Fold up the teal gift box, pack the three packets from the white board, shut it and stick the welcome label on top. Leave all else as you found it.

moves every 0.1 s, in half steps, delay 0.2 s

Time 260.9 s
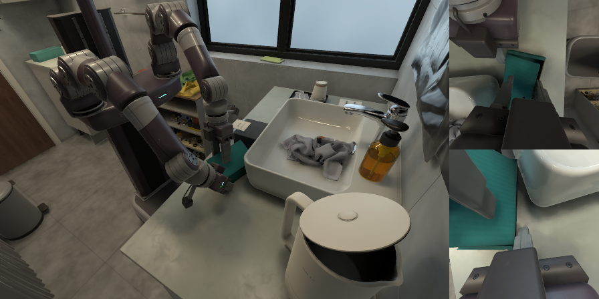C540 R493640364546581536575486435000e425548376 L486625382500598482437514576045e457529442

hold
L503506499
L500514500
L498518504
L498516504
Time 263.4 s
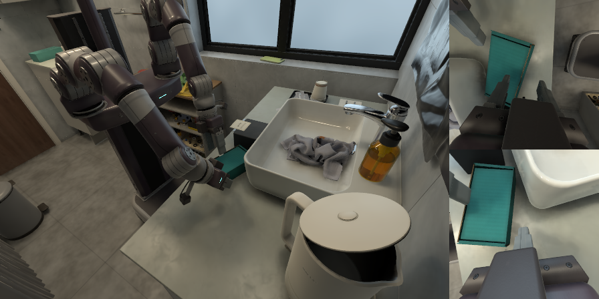C540 R492634364546581536575486435000e424543376 L481629401516595474435530569059e451521452

R497478501494506508500e498480510 L509488543491492485500e471510557
R497490501e500494504 Le497494507
Re500502500 Le511484481
Re500504500 Le511486481
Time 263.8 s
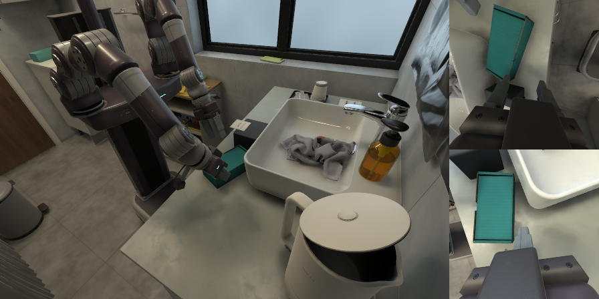C540 R491627364543586529572487431000e423534380 L482625413530589467434545561059e443518468

hold
hold
hold
hold
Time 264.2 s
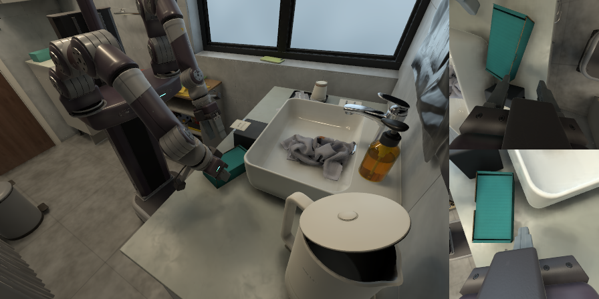C540 R491627364543586529572487432000e422534380 L482625412530590468434544561059e444517466

hold
hold
hold
hold
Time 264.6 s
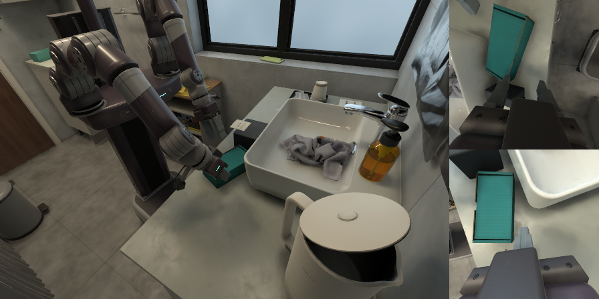C540 R491627364543586529572488432000e423534380 L482625412530590468434544561059e444517466

hold
R497496503499502502500 L500496509499498497495
R488486517493510510500 L510482546491492485500
R478474536486518518500 L520468588482484472493
R472476553481522522500 L526462610476480465500
R475490552483522523500 L531456614469478462495
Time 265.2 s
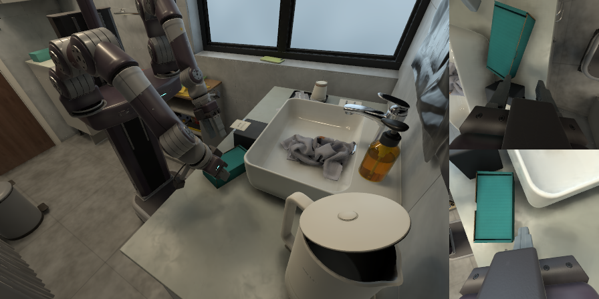C540 R490627364541587527570489430000e422532382 L483624415534588467435548559054e441518472

R484502530491514516500 L538456593460482461500
R493500510 L534466561464488469497
L521484531481492483500
hold
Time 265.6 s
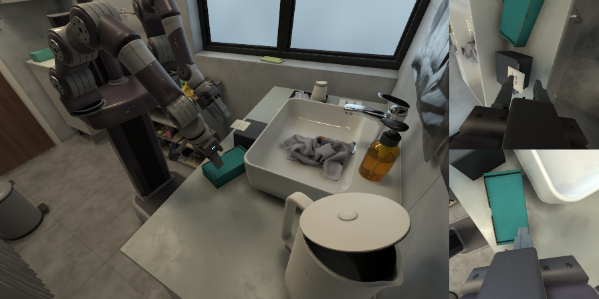C540 R485624374531594512561490422000e423522392 L491618436558572462442569542043e441512479

R497498501 L501498503
hold
hold
hold
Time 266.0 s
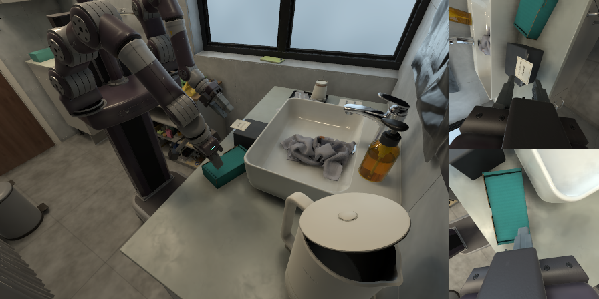C540 R485624374531595512561490422000e423522392 L494616440565564459446577534040e443513479

L516518489500498500500e528516471
L532536477e547532453
L540544474e549538454
Re500502500 L534538478e531538474
L517518490e513520490
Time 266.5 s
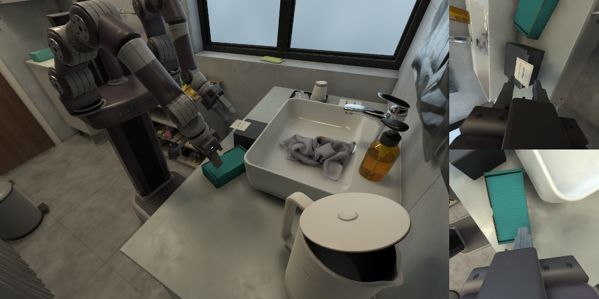C540 R485624374531594512561490422000e423522392 L497620437565564459445577534040e447516474

L500500500e501504498
L494494504500498500500e497496501
Le498498499
hold
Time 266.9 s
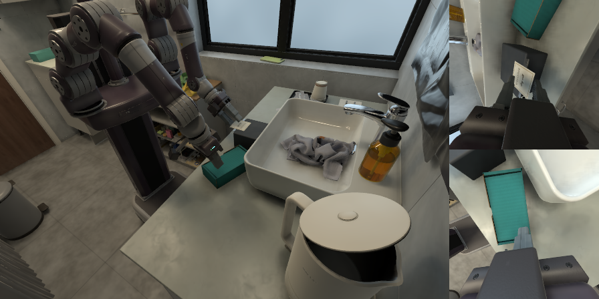C540 R485624374531595512561490422000e423522392 L501624435565564460445577534040e451520471

L500498500500500500476
hold
hold
hold
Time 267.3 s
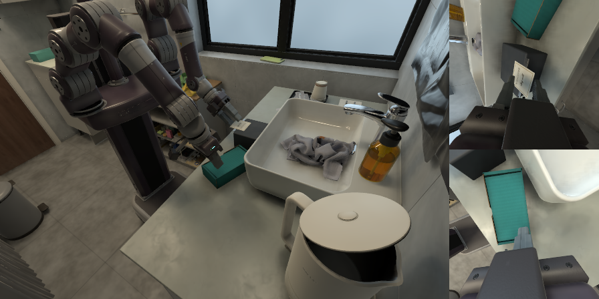C540 R485624374531595512561490422000e423522392 L501624435565565460445576534040e451520471

hold
hold
L503498497499500497484
hold
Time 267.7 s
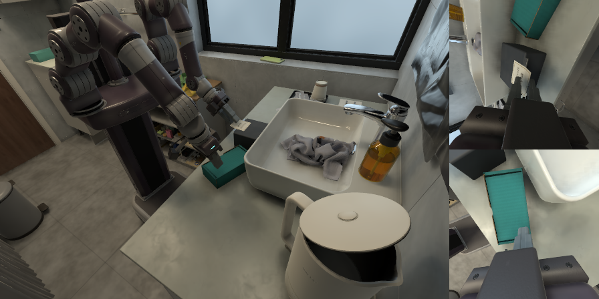C540 R485624374531595512561490422000e423522392 L501624435565565460444576534016e451520471

hold
hold
L500492500
L500474500
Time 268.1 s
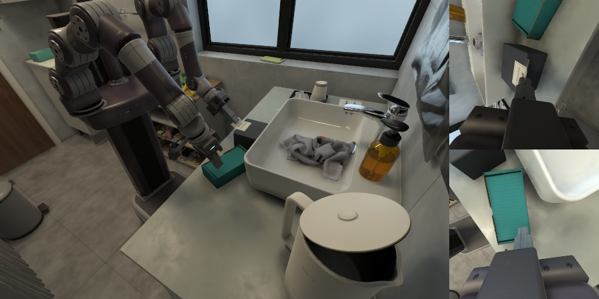C540 R485624374531595512561490422000e423522392 L501624435566564460446577533000e451520471

L499454502
Re499500502 L496448505e486458518
Re500504500 L493450506e488456512
Re500506500 L491450505e488456512
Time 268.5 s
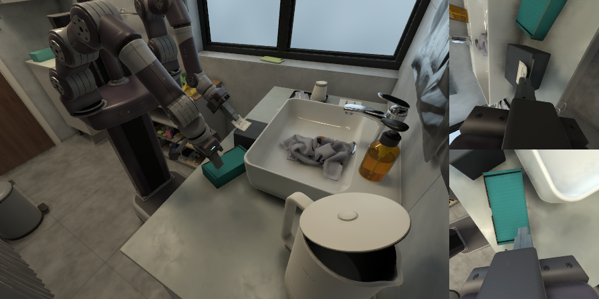C540 R485624374530595512561490422000e423522392 L502619434565564460445577534000e449516473

L492462503e489468510
Le493486506
hold
L499498502
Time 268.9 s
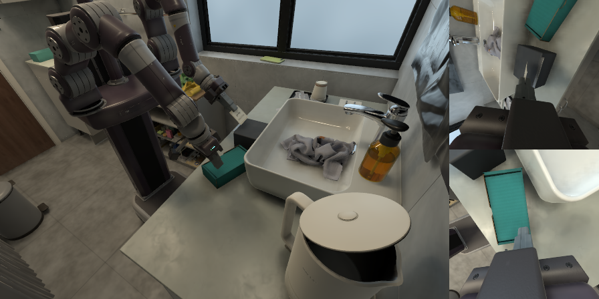C540 R485624374531595512561490422000e423522392 L500609435565564460445577534000e446507476

hold
Re500502500 L492500473500506500500e507502479
L481506424498516499500e509512456
L472512385498524499500
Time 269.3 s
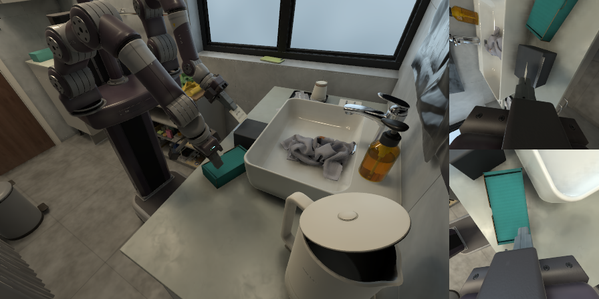C540 R485624374531595512561490422000e422522392 L500609435565564460445577534000e446507475

L469514373499528497500
L468512370499528497500
L467512372496528498500
L470518384496526498500
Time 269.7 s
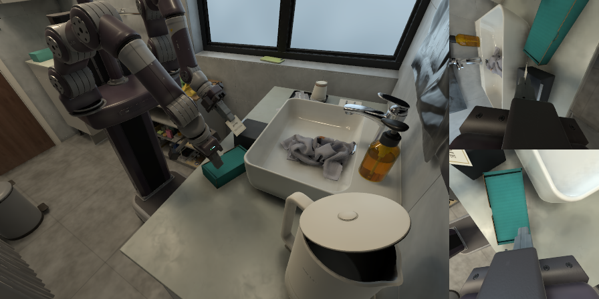C540 R485624374531595512561490422000e422522392 L496612415560563451451577541000e447511466

L475526402496524498500
L481526433498518499500
L490514469
hold
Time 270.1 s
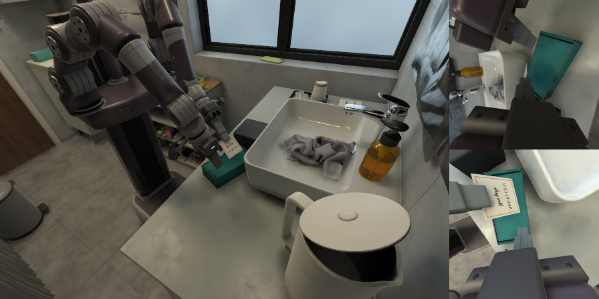C540 R485624374531594512561490422000e422522392 L491616391551562440460579547000e447518454

L497496503
hold
L499510502
L498534505
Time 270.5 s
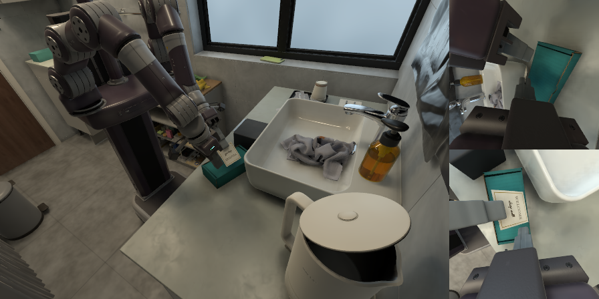C540 R485624374531594512561490422000e422522392 L490618387549562438462579548000e447521452

L495548511
L491546516
R512502512 L489536515
R535510529 L492528509
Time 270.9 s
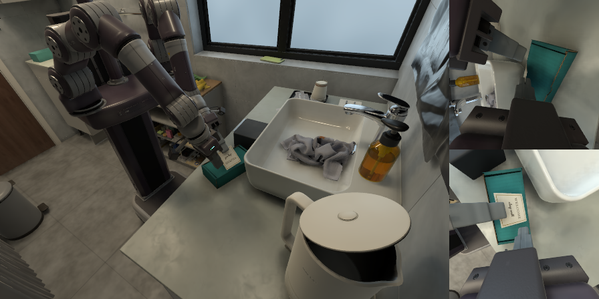C540 R485624374531595512561490422000e422522392 L489624388549562438462579549000e448525450

R552520540 L496520505
R559526545
R546530535
R522534520
